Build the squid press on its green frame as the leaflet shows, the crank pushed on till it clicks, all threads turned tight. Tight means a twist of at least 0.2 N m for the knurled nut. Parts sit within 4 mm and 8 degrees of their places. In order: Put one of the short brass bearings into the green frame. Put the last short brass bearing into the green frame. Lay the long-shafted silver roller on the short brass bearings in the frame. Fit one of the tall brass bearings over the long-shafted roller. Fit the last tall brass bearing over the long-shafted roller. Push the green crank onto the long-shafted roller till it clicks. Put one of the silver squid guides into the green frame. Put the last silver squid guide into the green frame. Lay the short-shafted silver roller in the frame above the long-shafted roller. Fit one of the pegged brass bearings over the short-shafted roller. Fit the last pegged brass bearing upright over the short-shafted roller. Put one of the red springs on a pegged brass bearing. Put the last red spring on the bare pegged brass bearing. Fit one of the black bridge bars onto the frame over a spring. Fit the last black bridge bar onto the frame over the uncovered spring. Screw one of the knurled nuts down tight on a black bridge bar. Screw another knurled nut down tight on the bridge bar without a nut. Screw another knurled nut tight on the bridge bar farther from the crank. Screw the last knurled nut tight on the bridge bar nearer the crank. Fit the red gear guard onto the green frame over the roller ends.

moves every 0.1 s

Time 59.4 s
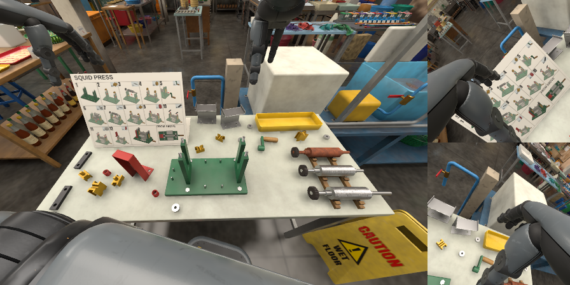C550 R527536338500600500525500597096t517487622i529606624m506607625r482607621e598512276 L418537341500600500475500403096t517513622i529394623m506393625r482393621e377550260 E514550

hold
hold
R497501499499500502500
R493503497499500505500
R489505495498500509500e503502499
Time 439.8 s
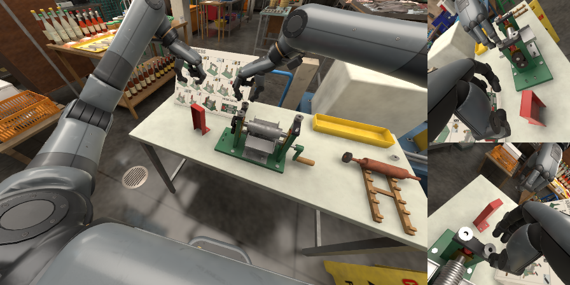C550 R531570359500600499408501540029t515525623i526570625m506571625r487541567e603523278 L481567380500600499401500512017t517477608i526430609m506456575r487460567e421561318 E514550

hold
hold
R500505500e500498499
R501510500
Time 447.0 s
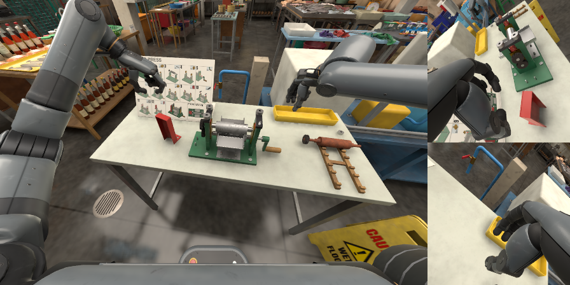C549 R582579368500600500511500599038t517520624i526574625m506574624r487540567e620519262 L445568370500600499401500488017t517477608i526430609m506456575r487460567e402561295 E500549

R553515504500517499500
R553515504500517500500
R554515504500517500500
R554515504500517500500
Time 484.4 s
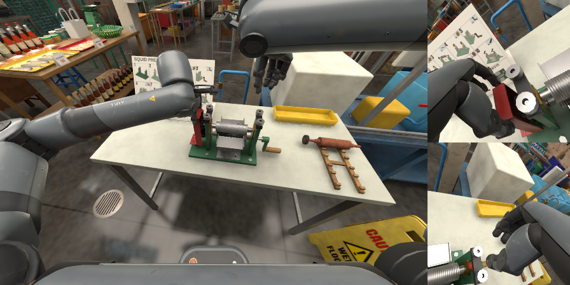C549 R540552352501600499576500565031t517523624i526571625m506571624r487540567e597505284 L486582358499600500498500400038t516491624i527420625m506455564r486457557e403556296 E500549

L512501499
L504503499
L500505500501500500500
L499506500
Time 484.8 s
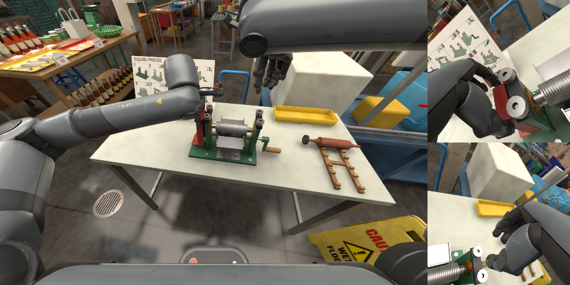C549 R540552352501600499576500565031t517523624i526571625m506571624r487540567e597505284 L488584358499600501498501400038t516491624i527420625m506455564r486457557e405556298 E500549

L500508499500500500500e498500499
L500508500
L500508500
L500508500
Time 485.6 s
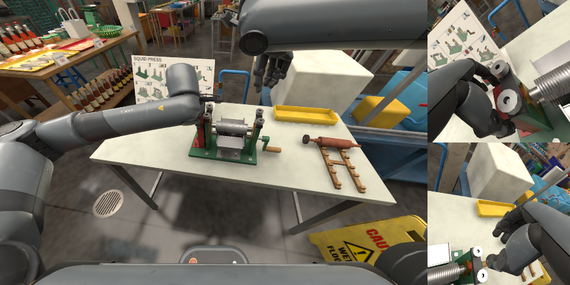C549 R540551352500600499576500565031t517523624i526571625m506571624r487540567e597505284 L488588358499600501498501400038t517492624i527420625m506455564r486457557e404557298 E500549

Lt502487499i499513498
Lt500498500i500502500
Lt499501500i500499500
Lt499501500i500499500
Lt500501500i500498500
Lt500502500i500498500
Lt501507500i501491500m500501503r500501503
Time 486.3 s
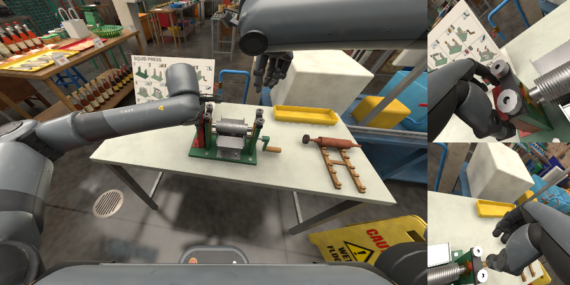C549 R540551352501600499576500565031t517523624i526571625m506571624r487540567e597505284 L488588358499600501498501400043t516495624i527416625m506455564r486457557e404557298 E500549

Lm500500506r500502506
L500500500t501502500m500500506r500502507
Lt500499500m500500506r500501506
L500497500m500501505r500500504
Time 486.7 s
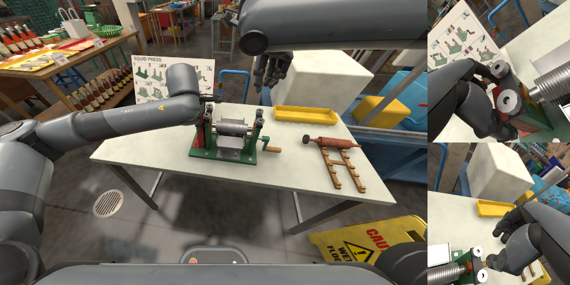C549 R540551352501600499576500565031t517523624i526571625m506571624r487540567e597505284 L488588358499600501498501400050t517499624i528409625m506456572r487460565e404557298 E500549

L500488500m500501504
L500477499
L499466496r500500501
L497461491500503500500t500505500i500495500
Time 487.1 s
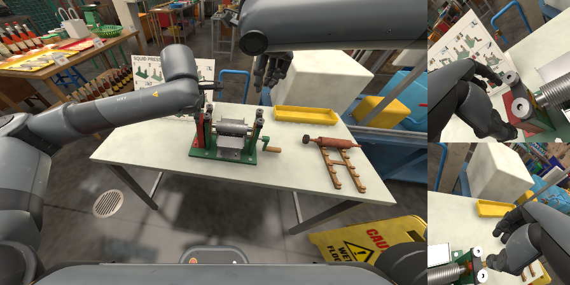C549 R540551352501600499576500565031t517523624i526571625m506571624r487540567e597505284 L488577357499600501497501400050t517499624i528408625m506457574r487459566e405554298 E500549

L496463487500509500500t500510499i501490500
L495468485500514500500t500513498i501487499
L494472481499517500500e484486487
L493474479499517500500e483488486
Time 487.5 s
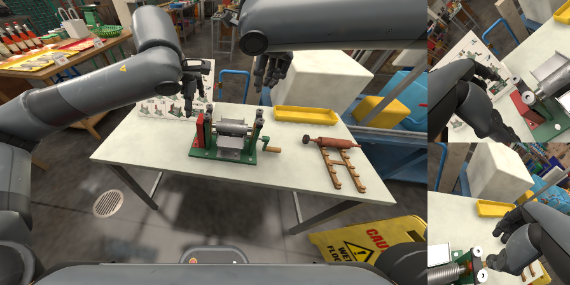C549 R540551352500600499576500565031t517523624i526571625m506571624r487540567e597505284 L486565351499600501479500402068t517511622i529396624m506457574r487459567e400548295 E500549

L492474478500517500500
L493474478500517500500
L493473478499517500500
L493475478499517500500
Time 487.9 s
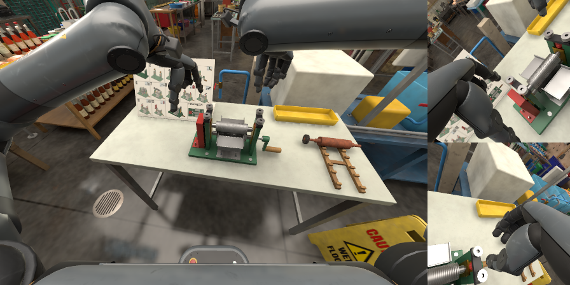C549 R540551352500600499576500565031t517523624i526571625m506571624r487540567e597505284 L482552340500600501452500412070t516513622i529396624m506457574r487459567e394544289 E500549

L493476480499516500500
L494479482499513500500
L496484487499510500500
L497490492499506500500
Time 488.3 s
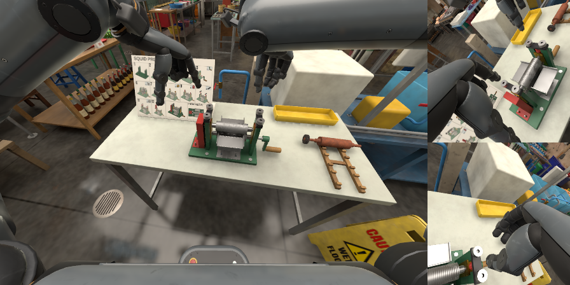C549 R540551352500600499576500565031t517523624i526571625m506571624r487540567e597505284 L480544333500600500437500422070t516513622i529396624m506457574r487459567e392542286 E500549

hold
L500499499500501500500
hold
L500500500
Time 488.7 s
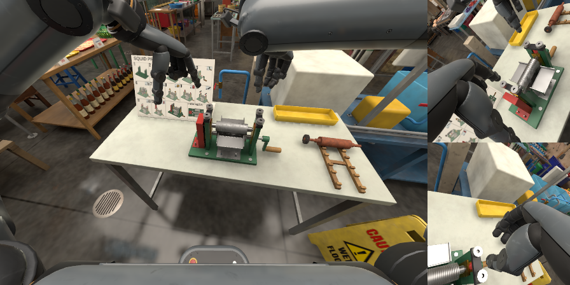C549 R540551352501600499576500565031t517523624i526571625m506571624r487540567e597505284 L480543332500600500436500423070t516513622i529396624m506457574r487459567e391542285 E500549

hold
hold
hold
hold
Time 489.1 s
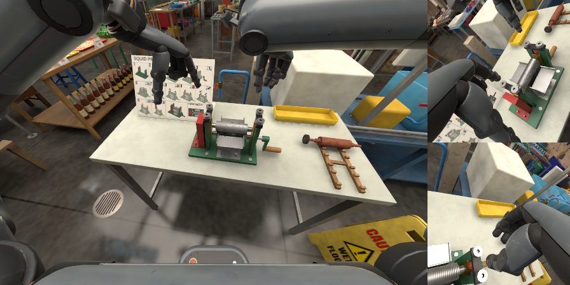C549 R540551352501600499576500565031t517523624i526571625m506571624r487540567e597505284 L480543332500600500436500423070t516513622i529396624m506457574r487459567e391542285 E500549

hold
hold
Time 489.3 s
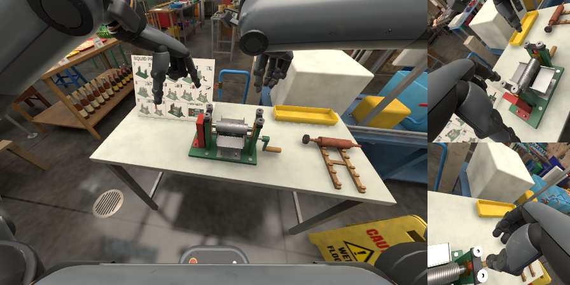C549 R540551352501600499576500565031t517523624i526571625m506571624r487540567e597505284 L480543332500600500436500423070t516513622i529396624m506457574r487459567e391542285 E500549

hold
hold
hold
hold
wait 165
done
